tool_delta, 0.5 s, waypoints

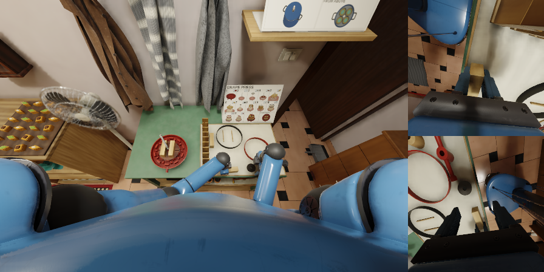R 300 759 225, 0 100 0, -6 0 -100, 74. L 130 894 242, 14 99 1, -8 0 100, 29. Base. Head 0 61. Camera 936, 0 87 49, 100 0 0

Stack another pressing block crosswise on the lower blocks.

R500500500 L529540369492502442488 B500500500
